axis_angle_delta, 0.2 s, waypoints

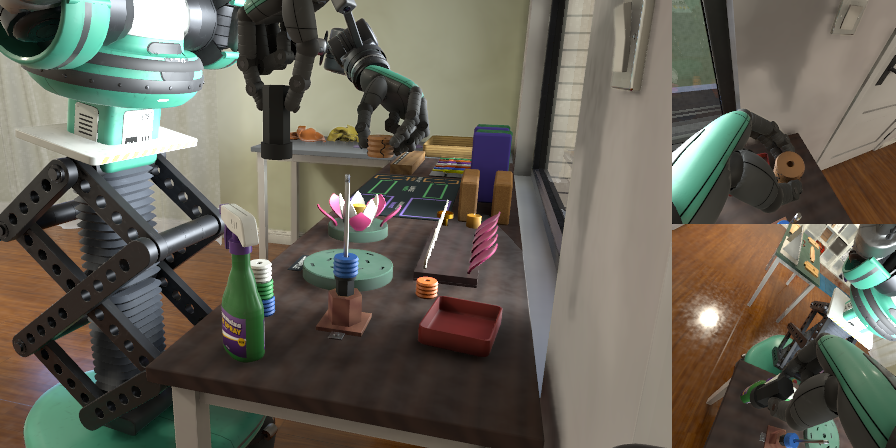R 522 -323 339, -1 -1 -100, -100 5 1, 10, tips 15 29 124, 15 63 125, 6 45 63, -10 43 56, -22 42 51. L 567 -113 274, 1 -70 -72, -100 -2 1, 30, tips 15 -22 124, 24 -66 126, 6 -67 125, -10 -42 56, -22 -41 51. Base. Camera 800 -821 370, -38 88 -28, 92 40 2

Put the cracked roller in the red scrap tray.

right position: 0.0 0.0 0.0; gripper: 0.0; thumb: 0.1 1.1 -0.3; index: 0.2 -1.1 -0.3; middle: 0.0 -0.1 0.0; ring: 0.0 0.0 0.0; little: 0.1 -0.1 0.0
left position: 3.5 0.6 -2.9; rotation: 0.48 0.10 0.87 4.7; gripper: 1.5; thumb: 0.2 -1.9 -0.5; index: -0.2 1.1 -0.3; middle: 0.0 0.7 -0.3; ring: 0.0 0.0 0.0; little: 0.0 0.0 0.0
base: 0.0 0.0 0.0
